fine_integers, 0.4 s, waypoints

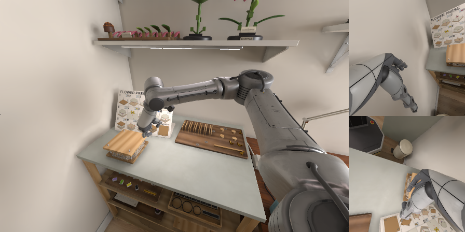R 627 -176 182, 39 -42 -82, -13 85 -50, 20, tips 15 25 123, 17 75 124, 7 47 81, -11 43 71. L 604 302 379, 0 0 -100, -100 0 0, 104, tips 9 10 133, 25 -112 135, 6 -113 135, -11 -113 131. Base. Head -27 30. Camera 137 -40 559, 77 -39 -51, -45 -89 0
62704,-17571,18184,-3290,26837,-6889,1957,1545,2514,12279,1729,7450,12359,711,4732,8053,-1113,4349,7149,60399,30225,37868,22198,-22211,-31,10370,877,991,13309,2490,-11246,13485,648,-11255,13531,-1139,-11326,13128,0,0,0,-4666,5279

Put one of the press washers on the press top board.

61749,-26278,16200,-152,29094,-5036,1333,1576,2748,12177,1707,7373,12260,711,4732,7973,-1114,4330,7108,60389,30188,37889,22214,-22215,-23,10370,877,991,13309,2492,-11246,13485,647,-11255,13531,-1139,-11326,13128,38,24,5,-4666,5279
